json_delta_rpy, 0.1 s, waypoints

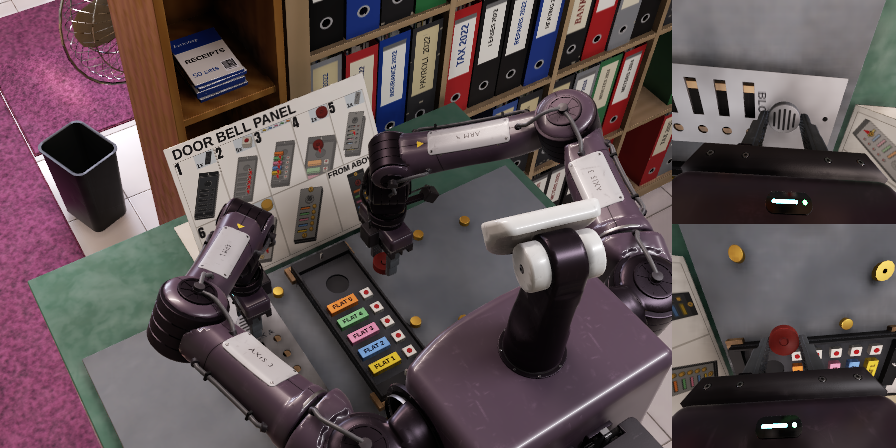R 530 -132 84, -1 0 -100, -100 3 1, 42. L 568 138 45, 0 0 -100, 100 -4 0, 45. Base. Camera -306 503 1441, 54 -34 -77, -54 -84 0

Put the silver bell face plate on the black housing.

{"right": {"position": {"x": 9.3, "y": 25.9, "z": -0.2}, "rotation": {"roll": -0.1, "pitch": -0.6, "yaw": 0.0}, "grip": 0.29}, "left": {"position": {"x": -0.2, "y": -0.5, "z": 0.6}, "rotation": {"roll": 0.3, "pitch": -0.1, "yaw": 0.4}, "grip": 0.32}}
